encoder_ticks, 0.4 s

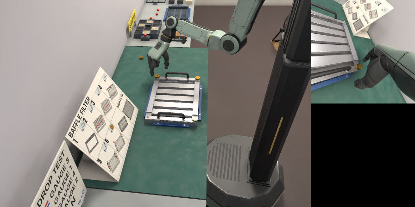R joints 24 5 91 35 -86 -75, 525 -61 71, 0 -1 -100, 62 78 0, 52, tips 19 8 149, 21 106 151, 8 52 96, -13 49 80. Torso joints 811. Base. Camera 160 1151 976, 23 -70 -67, -96 -26 -6
2317,2107,3081,2450,1073,1197,52,19,8,149,21,106,151,8,52,96,-13,49,80,811,0,0,2048

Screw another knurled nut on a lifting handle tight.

2316,2107,3080,2450,1073,1197,114,19,-13,148,31,125,149,8,120,149,-13,49,79,811,0,0,2048
